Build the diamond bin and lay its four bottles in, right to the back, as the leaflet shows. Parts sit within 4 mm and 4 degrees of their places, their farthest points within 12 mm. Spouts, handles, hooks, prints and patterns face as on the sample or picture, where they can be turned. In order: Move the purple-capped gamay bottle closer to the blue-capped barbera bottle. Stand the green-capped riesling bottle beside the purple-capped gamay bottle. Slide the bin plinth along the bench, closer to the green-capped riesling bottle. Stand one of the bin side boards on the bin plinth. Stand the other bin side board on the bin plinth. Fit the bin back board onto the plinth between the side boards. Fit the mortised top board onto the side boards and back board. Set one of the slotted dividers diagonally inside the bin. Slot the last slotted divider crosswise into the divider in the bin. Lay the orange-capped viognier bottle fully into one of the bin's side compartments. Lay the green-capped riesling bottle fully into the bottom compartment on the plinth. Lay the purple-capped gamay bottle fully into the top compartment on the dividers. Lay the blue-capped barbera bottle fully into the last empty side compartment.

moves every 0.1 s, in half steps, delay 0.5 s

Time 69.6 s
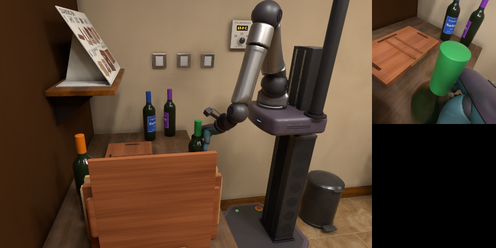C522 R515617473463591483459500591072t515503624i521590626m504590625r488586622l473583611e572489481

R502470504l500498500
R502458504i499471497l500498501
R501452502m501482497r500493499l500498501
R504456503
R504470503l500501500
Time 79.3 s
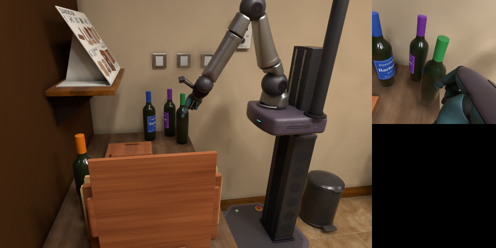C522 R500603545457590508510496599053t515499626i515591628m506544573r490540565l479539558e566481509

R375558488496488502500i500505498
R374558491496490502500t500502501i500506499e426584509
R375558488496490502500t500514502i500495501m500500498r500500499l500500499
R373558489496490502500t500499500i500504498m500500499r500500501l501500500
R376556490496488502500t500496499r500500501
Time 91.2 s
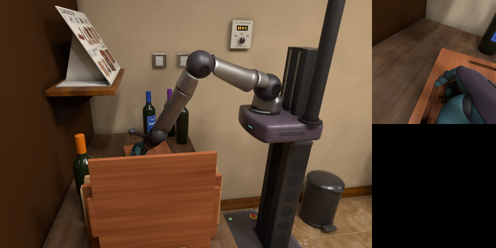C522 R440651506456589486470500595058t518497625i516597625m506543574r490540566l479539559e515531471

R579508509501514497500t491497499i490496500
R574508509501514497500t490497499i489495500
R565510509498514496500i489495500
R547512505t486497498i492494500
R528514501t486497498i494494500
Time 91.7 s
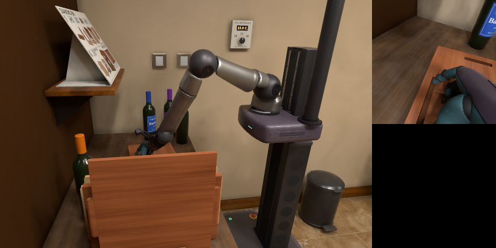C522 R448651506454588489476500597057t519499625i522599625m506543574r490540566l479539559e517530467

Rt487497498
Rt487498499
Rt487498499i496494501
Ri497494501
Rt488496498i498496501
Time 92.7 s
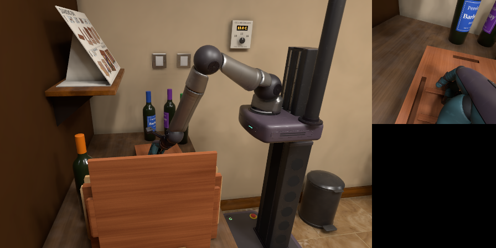C522 R460650509454588493485499599059t515496624i512596625m506543574r490540566l479539559e521526464

R506420503t509514504i503493502m500500498r500500498l500500499
R506428503t509505502i502502500m500501500r499500500l500499500
R505442504t505499500i501505499m500500501l500500501
R504464503m500500501r500500501l500500501e516470510
R501480502t501496499e508486503
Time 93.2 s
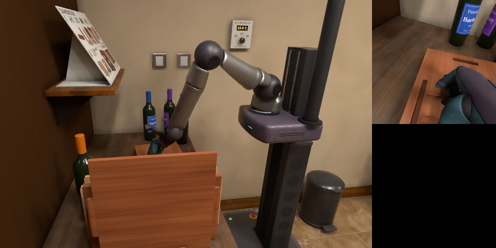C522 R459645508455589493484500599065t505490622i512597626m506543574r490540566l479539559e522522465

hold
hold
hold
R499506503500496500500t500501500
R495514503500492500500t500507501i500496501r500500499
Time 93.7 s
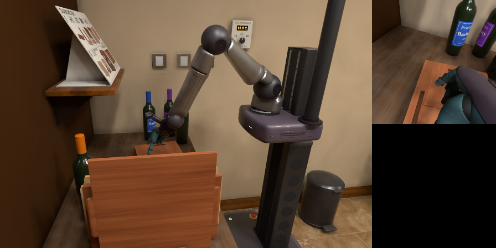C522 R460633508455589493484500599062t514495625i515600626m506544574r490540566l479539560e527510469

R490524503500486500500t501522502i501481503m500500497r500500497l500500498
R490528503500482500500t500502500i500498500m499500500r499500500l501500500
R492526502499482498500t500499499i500503499m500500501r500500501
R495522503499486498500t500504500i500497500m500500499r500500499l500500499e488522495
Rt500495499i500503499m500500501r500500501l500500501e492514497
R499506503
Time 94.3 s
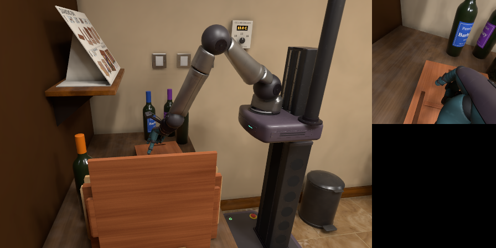C522 R460633508455589492482500598061t515495624i515599626m506544574r490540566l479539560e527510469

Rr500500501l500500501
Ri500502499
hold
hold
R496514500
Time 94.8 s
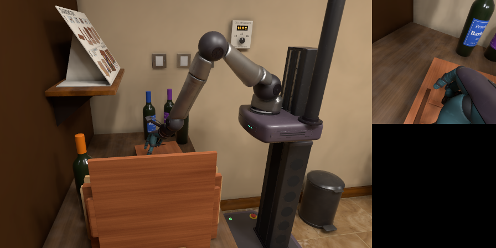C522 R458638508457589487472500596047t515505625i515590627m506544573r490540565l479539559e525515467

R488530499
R483546498501498502500
R480552497
R483548498
R487540500
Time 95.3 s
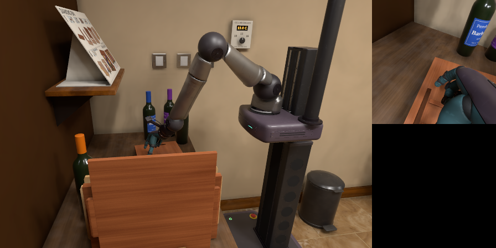C522 R458638508457589487471500596058t515497624i515596625m506544575r490540566l478539560e525516467

R494532501
R501526502
R507518501498504501500
R516514501497508499500
R525512501499514498500i499500500
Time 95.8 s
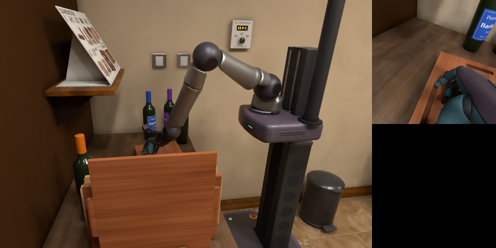C522 R453648507456589487471500596058t515497624i515596625m506544575r490540566l478539560e519525467

R532510501501516497500
R538510500502518499500t497501500
R542510503501518497500t496500500e509508482
R539510505t495500500i492498500
R530510505501510497500t494499500i489497500
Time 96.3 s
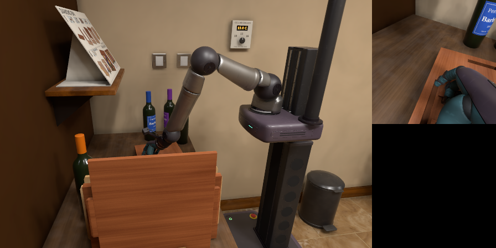C522 R454651508455589487473500596059t517497624i517597625m506544575r490540566l478539560e518527467

R522510504501508497500i488497500
R518510504t493498500i487496499
Ri487497499
Rt498504500i492496500m500500499
R513506504501504497500t499504500i496497500
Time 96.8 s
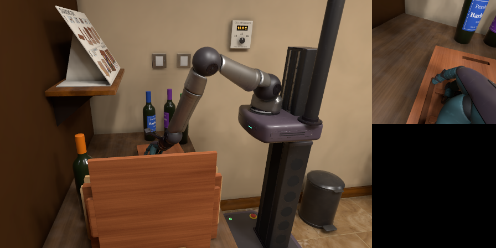C522 R458651507454588491481500598057t518499625i523598626m506544575r490540566l478539560e520527463

R506496503499502498500t501501500i497500500
R502476504499500498500t501498500i496502500
R500454504t501496500i496503500m500500501
R503432505i497503499
R505422504
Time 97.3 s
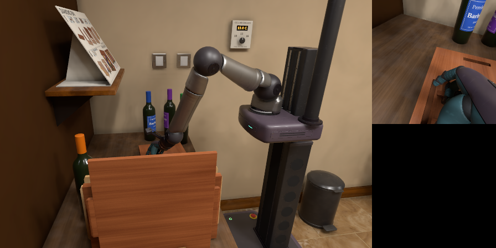C522 R459651507454588492482500598058t514497625i519596626m506544574r490540566l478539560e521527463

R506426503
R506438503
R505458504i500503499
hold
R501492502
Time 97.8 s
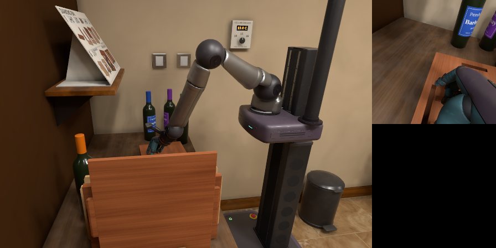C522 R459643508455589491481500598062t515494624i515598626m506543575r490540566l478539560e523521465

hold
hold
hold
Ri501504499m500500504r500500501
Rt500498499i503506498m500502520r500498512l501499504
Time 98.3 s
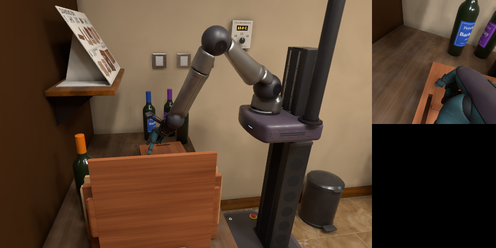C522 R460633508455589491482500598062t515493624i515597626m506543575r490540566l478539560e527511468

Rt500496499i505508498m498522541r498512541l501500525
Rt500495499i505508498m498555544r496539553l497523546
Rt500496499m499553528r497565540l492558539
Rm500540509r499549516l492563516
Rm500518500r501531500l496538498
Rr501512498l500514495
hold
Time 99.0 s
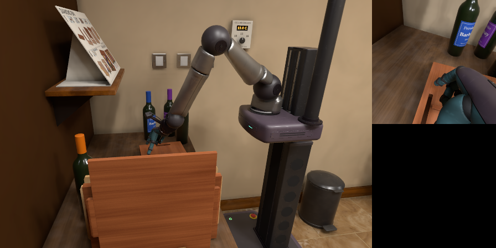C522 R460633508455589491482500598066t515492624i518599626m505546597r490538582l480537567e527510468

Rt500501501i500498501m500499500r500501499l501501500
R501494502494500501500i500499500r500499500l500501499
R502486504488500504500t500504501i500499500l500502499
R501476506477498507500t500505501i500496501m500498500r500496500l500499500
R504468507469498509500t500521504i500486503m500492500r500493500l500498501
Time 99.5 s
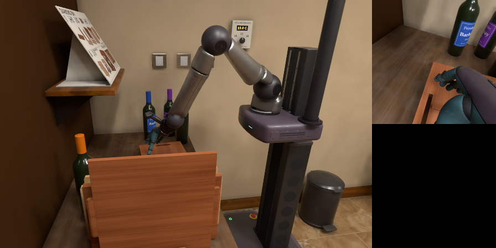C522 R460633508455589491482500598096t515488623i521606624m504606625r487604622l472600604e527510468

R504460507461498511500t500504501i500494501m500495500r500495500l500498501
R506458508455498512500i500501500m501500500r500495500l500499501
R504452507453498513500t500508500i500498500m500499500r500496500l500496502
R505446504450496512500t500500499i500497499m500494500r500495500l500499501
R512434496452492507500t500506499i500491499m500488500r500495500l500492504
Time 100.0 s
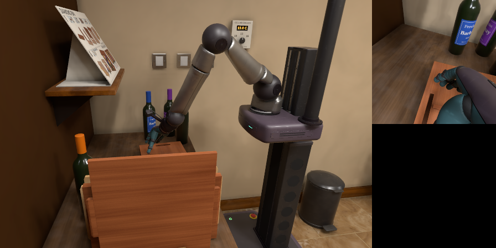C522 R459631508453587486481506598096t515492624i521603625m504604625r488604622l472602604e528508469

R525422492453488500500t500497499i500502499m500499500r500497500l500497501
R541414483462484488500t500515500i500494501m500496500r500496500l500495502
R558412477476478476500t500506499i500494500m500494500r500494500l500494501
R567420468491474466500t500507499i500490500m500488500r500488500l500495501
R568430465505474461500i500492499m500488500r500488500l500496500
